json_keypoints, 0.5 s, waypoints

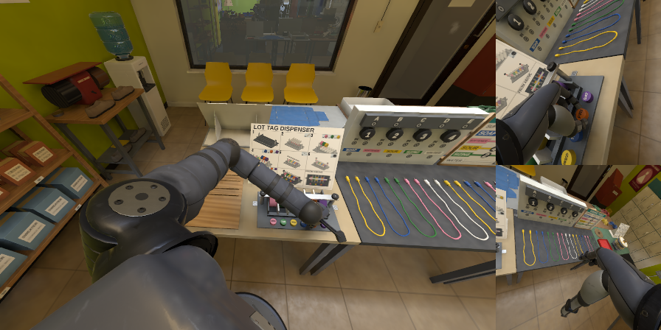R 532 -255 505, 0 0 -100, 100 0 0, 96, tips 15 -12 123, 21 106 124, 4 106 125, -13 107 122, -28 104 102. L 516 87 27, 0 0 -100, -100 5 0, 10, tips 15 -29 124, 17 -65 125, 6 -45 62, -10 -43 56, -22 -41 51. Base. Head 46 45. Camera 106 58 678, 49 50 -71, 72 -70 0
{"right": {"points": [532.4, -255.5, 625.1, 474.2, -255.4, 505.1, 590.2, -255.5, 505.0], "thumb": [15.0, -12.0, 123.1], "index": [21.1, 105.7, 124.2], "middle": [3.9, 106.3, 125.3], "ring": [-12.5, 106.7, 121.6], "little": [-28.1, 104.4, 102.2]}, "left": {"points": [516.6, 87.2, 146.6, 501.0, 88.2, 26.7, 531.4, 86.5, 26.6], "thumb": [15.2, -29.2, 124.3], "index": [16.6, -64.5, 125.0], "middle": [6.2, -44.8, 62.4], "ring": [-9.9, -43.4, 55.7], "little": [-21.7, -41.5, 51.1]}, "base": [0.0, 0.0, 0.000], "head": [0.802, 0.794]}

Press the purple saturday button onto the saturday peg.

{"right": {"points": [532.5, -255.5, 625.0, 474.4, -255.4, 505.0, 590.4, -255.5, 504.9]}, "left": {"points": [517.0, 87.5, 146.4, 497.3, 88.6, 26.5, 535.9, 86.6, 26.3], "thumb": [15.0, -24.1, 124.5], "index": [16.1, -68.6, 125.2], "middle": [6.2, -44.8, 63.3], "ring": [-10.0, -43.7, 55.5], "little": [-21.1, -40.7, 51.4]}, "head": [0.799, 0.794]}
